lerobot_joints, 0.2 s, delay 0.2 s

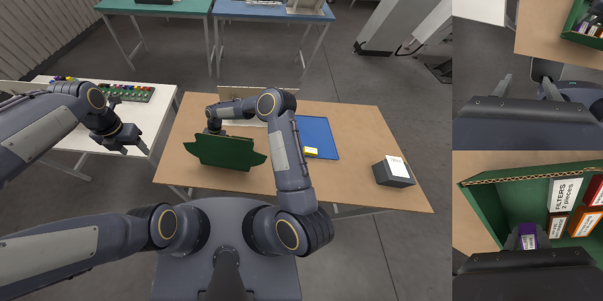R joints -18 73 13 70 -21 64 52, 456 66 60, -32 6 -94, -18 -98 0, 35. L joints 5 -12 -1 117 -21 74 0, 290 310 331, 0 0 -100, -1 -100 0, 65. Torso joints 578. Base. Head 0 60. Camera 39 2 775, 50 0 -87, 0 -100 0
{"right_j1.pos": -17.7, "right_j2.pos": 72.8, "right_j3.pos": 13.0, "right_j4.pos": 69.8, "right_j5.pos": -21.1, "right_j6.pos": 64.3, "right_j7.pos": 51.5, "right_grip.pos": 32, "left_j1.pos": 4.9, "left_j2.pos": -12.2, "left_j3.pos": -1.0, "left_j4.pos": 117.4, "left_j5.pos": -20.8, "left_j6.pos": 73.9, "left_j7.pos": -0.5, "left_grip.pos": 59, "t1.pos": 578.1, "forward.pos": 0.0, "left.pos": 0.0, "turn_left.pos": 0.0, "pan.pos": 0.1, "tilt.pos": 60.2}

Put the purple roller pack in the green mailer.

{"right_j1.pos": -17.2, "right_j2.pos": 76.7, "right_j3.pos": 11.9, "right_j4.pos": 68.7, "right_j5.pos": -21.7, "right_j6.pos": 61.3, "right_j7.pos": 51.0, "right_grip.pos": 43, "left_j1.pos": 4.9, "left_j2.pos": -12.2, "left_j3.pos": -1.0, "left_j4.pos": 117.4, "left_j5.pos": -20.8, "left_j6.pos": 73.9, "left_j7.pos": -0.5, "left_grip.pos": 59, "t1.pos": 578.3, "forward.pos": 0.1, "left.pos": 0.2, "turn_left.pos": 0.0, "pan.pos": 0.1, "tilt.pos": 60.2}
